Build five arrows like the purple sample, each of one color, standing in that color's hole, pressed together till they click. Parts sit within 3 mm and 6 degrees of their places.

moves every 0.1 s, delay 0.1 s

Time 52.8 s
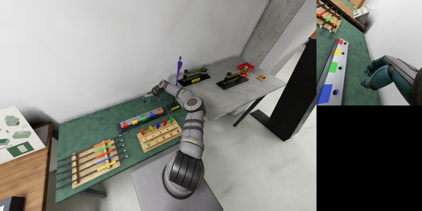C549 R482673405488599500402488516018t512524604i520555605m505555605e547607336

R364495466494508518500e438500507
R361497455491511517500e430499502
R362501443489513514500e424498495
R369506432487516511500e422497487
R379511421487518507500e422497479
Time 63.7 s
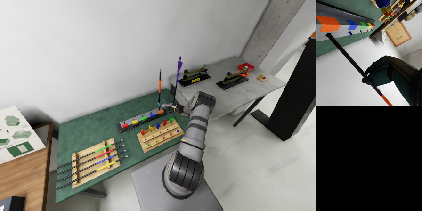C549 R507662404455493589411504455005t513531605i517549605m503548604e551594333

Rt500510497i500495498m500496498
R501500497t500503499i500498499m500499499
R508497484497500498500t500499500i500501500m500501500
R512494469494501497500t500499500i500501500m500501500
R499486463489504495500t500499500i500502500m500502500
R477480465486507494500t500493499i500506500m500507500
R457478470484511494500t500493499i501506500m501507501
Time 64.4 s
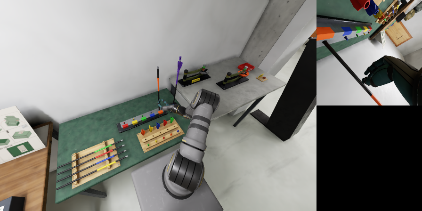C549 R510661396457499590410504457008t512529605i517550605m503550604e552587330

R448480472483514495500i502504500m502504501
R446485473482516496500
R446490473482517497500t500499500
R446495474482517497500m501500500
R446498474482517498500i501500500
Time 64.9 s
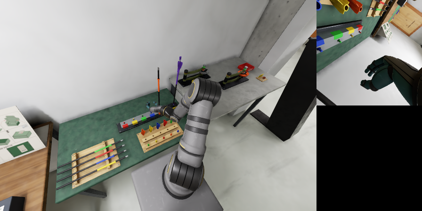C549 R491654385475524594403502474020t512523604i519555605m505556605e541567321

R446498475482517499500e466482485
R447498474482517500500
R449498473482517500500
R450498470482517501500
R452498467482517502500
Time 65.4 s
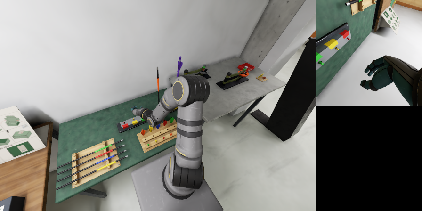C549 R472654375496545589400501495020t512522605i520555605m505556605e527559314

R454498464482517503500
R456498461482517504500
R458499458482518505500e474497485
R459501455482518505500e476500489
R461503453482517506500e478504494
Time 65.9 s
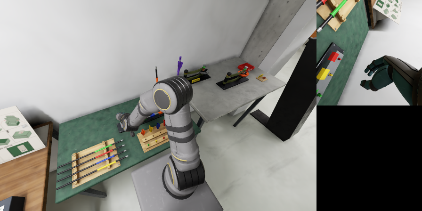C549 R451654359515567572402499521020t512522605i520555605m505556605e513556307

R461506452482517507500
R463508451483517507500
R463511451483517508500
R464513450483517508500
R464515450484517509500
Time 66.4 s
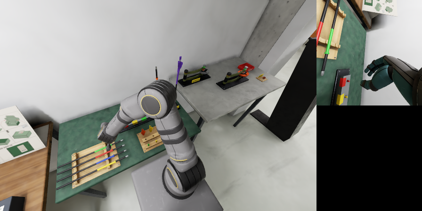C549 R436657338523584549410499544020t512522605i520555605m505556605e504559306

R464517450484517510500
R463520451485517511500
R462522453486517512500
R462525455487517512500e465533501
R461528457487517513500
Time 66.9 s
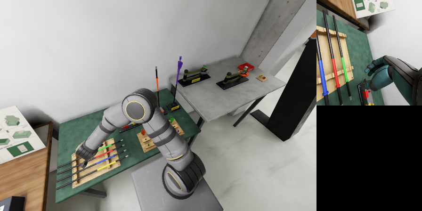C549 R422663318520595526422499563020t512522605i520555605m505556605e491568307

R460531459488516513500
R458533461489516513500
R457536465491517512500
R458540470493517510500
R469549480496515507500
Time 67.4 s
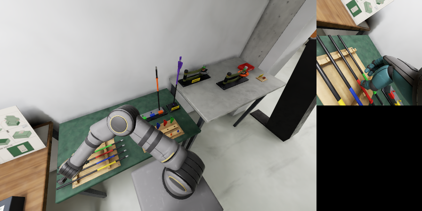C549 R403677299506600504442500581020t512522605i520555605m505556605e476584303

R483555489498512504500
R494548497
R499534500
R500517501
R501507501
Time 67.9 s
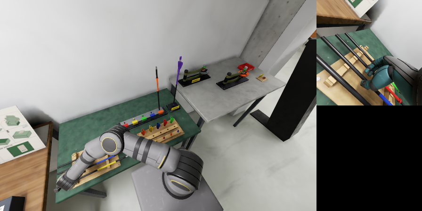C549 R395696293500600500455500589020t512522605i520555605m505556605e467603296

hold
hold
hold
hold
Rt501508500i498496500m498495500
Rm498494499
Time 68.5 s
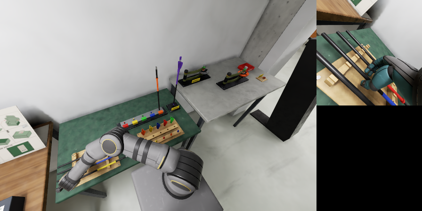C549 R395699293500600500455500589020t512523605i520555605m505556605e466604295

Rt501508500i498496500m498493499
Rt501510498i499494499m500493497
Rt501511498i500494499m500493498
Rt501513496i500494498m500492496
Rt500513496i500493498
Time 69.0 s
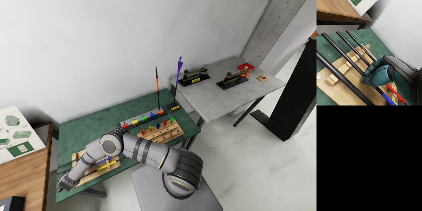C549 R395699293500600500455500589006t513530605i518549605m503549604e466604296

Rt500514496i499492497
Rt500514495m501493496
Rt499515495
Rt499516495
hold
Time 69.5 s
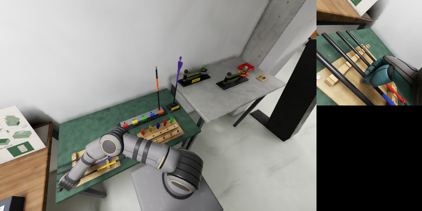C549 R395699293500600500455500589005t513530605i518548604m503548603e466604296

hold
R500476500500499500500
R502453501500497500500
R511437507501492499500
R522437515502487497500
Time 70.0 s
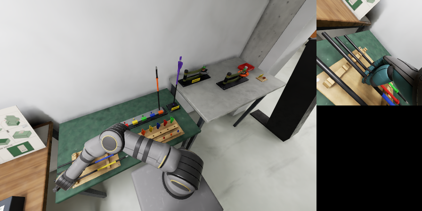C549 R395690293500600500453500588005t512530606i518548604m503548603e468600297

R531443524504483493500
R536448532507482489500e537451522
R537452538510482487500
R536455544512482486500
R534459548513483486500
